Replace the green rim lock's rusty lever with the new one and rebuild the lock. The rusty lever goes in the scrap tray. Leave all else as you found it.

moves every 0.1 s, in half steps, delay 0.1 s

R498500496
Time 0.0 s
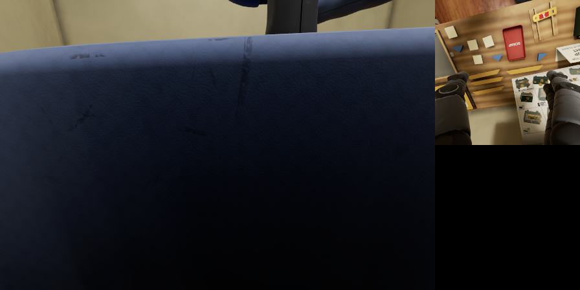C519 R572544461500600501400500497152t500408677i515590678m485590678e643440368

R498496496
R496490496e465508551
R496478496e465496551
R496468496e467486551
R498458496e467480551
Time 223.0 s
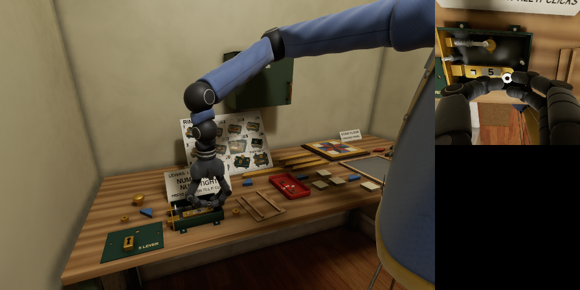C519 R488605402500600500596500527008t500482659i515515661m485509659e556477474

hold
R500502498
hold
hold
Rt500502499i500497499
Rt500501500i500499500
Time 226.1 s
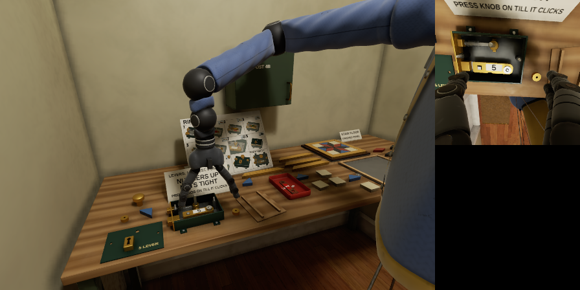C519 R488596402500600500596500528152t500409677i515590678m485590679e557471474

R481452488t500511499i500490499m500490499e483436486
R455444474t500509499i500490499m500491499e465450473
R426454463t500507500i500489500m500490500e442470457
R405478448t500506500i500488500m500489500
R390490442t500506500i500488500m500489500
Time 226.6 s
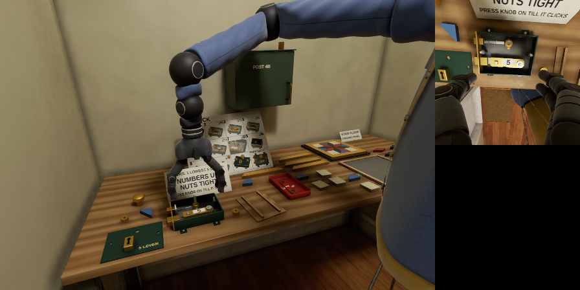C519 R477586396500600500596500528123t500426677i515570678m485572678e549459468

R386496438t500507500i500489500m500489500
R388498440t500507500i500488500m500489500e413510422
R388498440t500508500i500488500m500488500e413480409
R390502442t500508500i500488500m500488500e417474403
R390510440t500509500i500488500m500488500
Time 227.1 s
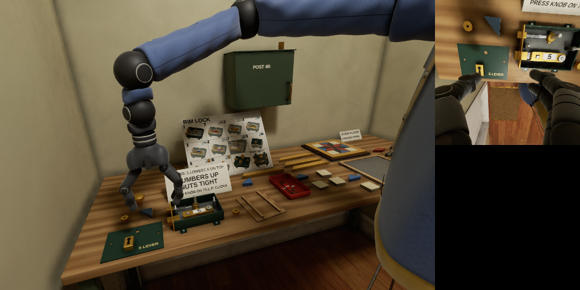C519 R447585381501600500596499528094t500436677i515552678m485554678e526458447

R407532450t500509500i500488500m500488500
R435564466t500509500i500488500m500488500
R464574483t500509500i500488500m500488500
R487562493t500512500i500489500m500488500
R500536498t500512500i500495500m500494500
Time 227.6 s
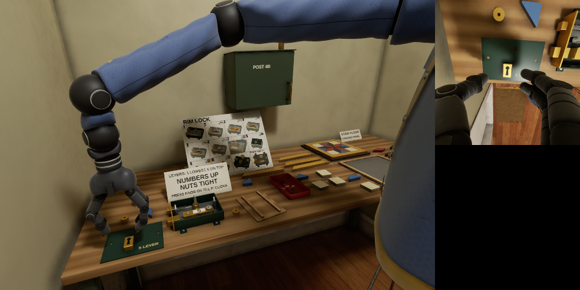C519 R429598372501600500596499528062t500450677i515534678m485536678e510465428

R504514500t500512500i500496500m500494500
Rt500512500m500497500
Rt500501500i500497500
Rt500503499i500496499m500495499
Rt500501500i500499500m500499500
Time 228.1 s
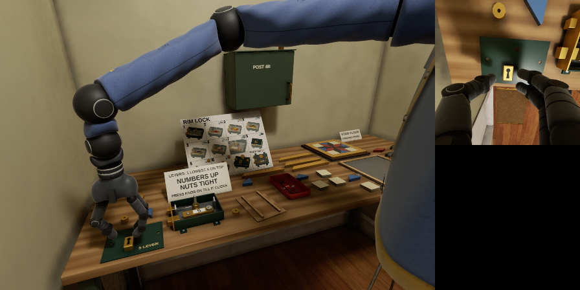C519 R429601372500600500596500528042t500464677i515528678m485529678e510469428

R502498498t500506499i500498499m500498499
Rt500506499i500498499m500498499
Rt500500501i500501500m500501500
R502498500t500501501i500503501m500502501
hold
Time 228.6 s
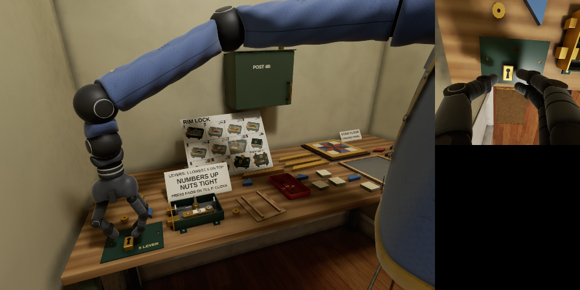C519 R429601372500600500596500528035t500469677i515526677m485526677e510469428

R502498498
R502500498m500501500
R502512498
R502524500500502500500
R502532498
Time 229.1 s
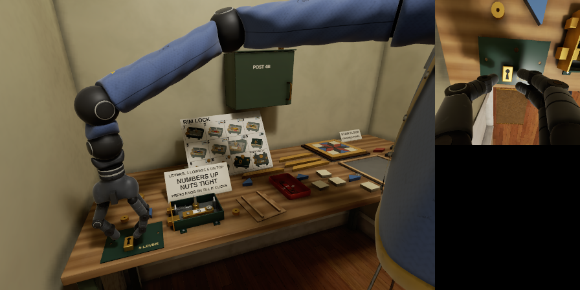C519 R429603372500600500596500528036t500470677i515529678m485528678e510469428

R500532500
R500526500
R500520498
R502512498
hold
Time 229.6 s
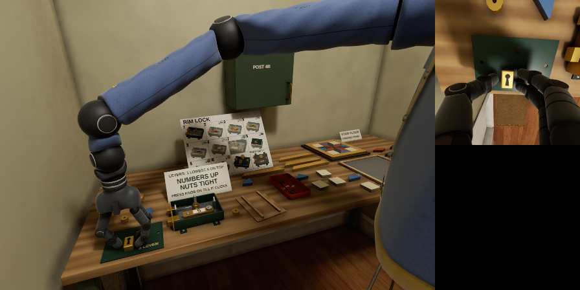C519 R429611372500600500596500527036t500470677i515529678m485528678e509475427

hold
hold
Rt500505500i500496500m500496500
Ri500495500m500495500
Rt500506500i500495500m500495500
Rt500506500i500495500m500495500
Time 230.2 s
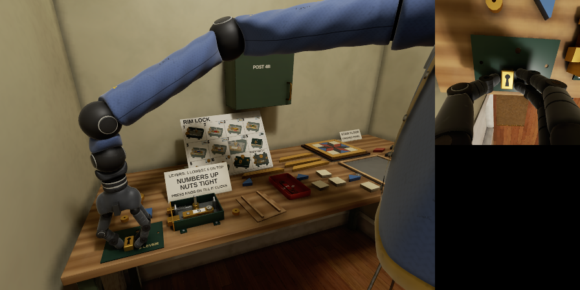C519 R429611372500600500596500527028t500474677i515525678m485525678e509475427

Rt500505500i500495500m500495500
Rt500501500i500495500m500499500
Rt500506497i500496498m500495498
Rt500517493i500488495m500487495
Rt500527487i500481492m500480492
Rt500529486i500479491m500478491
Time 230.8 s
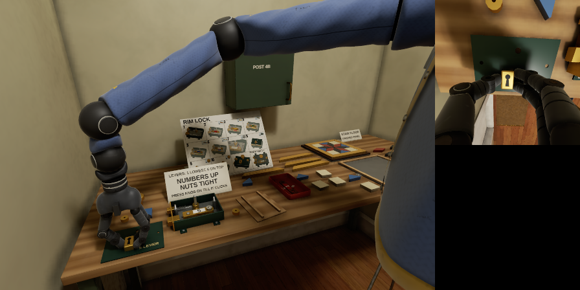C519 R429611372500600500596500527020t500478676i515521678m485521678e509475427

R500496498t500528487
R500486498
R500474498
R500454498
R502436498
R506410499e509440509
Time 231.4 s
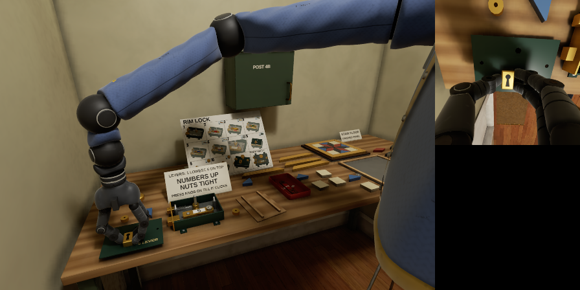C519 R429606372500600500596500527020t500479676i515521678m485521678e510473428

R512396505e513432513
R534406519e529438533
R559430535e545452554
R581458547e559470571
R589480554e561482571
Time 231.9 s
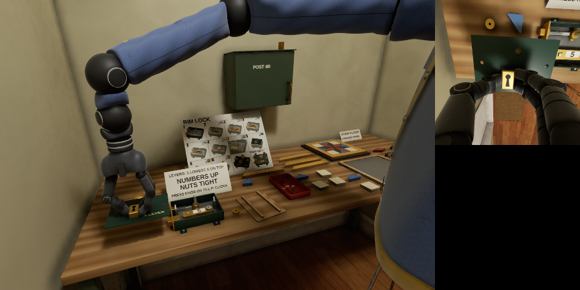C519 R438585377499600500596501527020t500479676i515521678m485521678e517457436

R593494556e565492572
R593496556e566492568
R591496556e568490564
R589500552e568496560
R581518547e561512555
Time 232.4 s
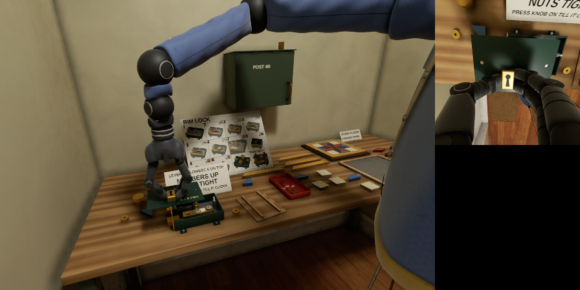C519 R462584392499600500596501527020t500479676i515521678m485521678e535453455

R568538538e548524544
R540546522e522530522
R517540509e503528506
R504522498
hold
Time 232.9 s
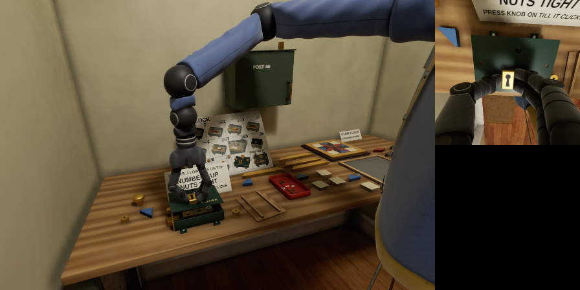C519 R474595400500600499596500527020t500479676i515521678m485521678e545458465

hold
hold
hold
hold
R498494498
R498494496502498500500
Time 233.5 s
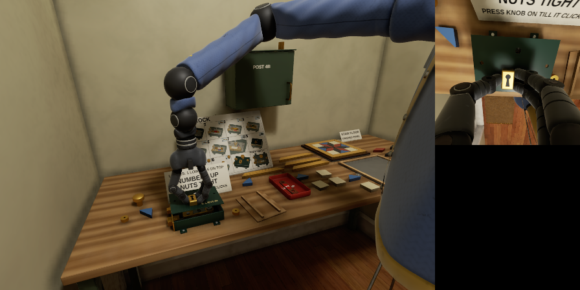C519 R474595400500600500596500527020t500479676i515521678m485521678e545459465

hold
hold
R500494498
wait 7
R500496500500502500500
hold
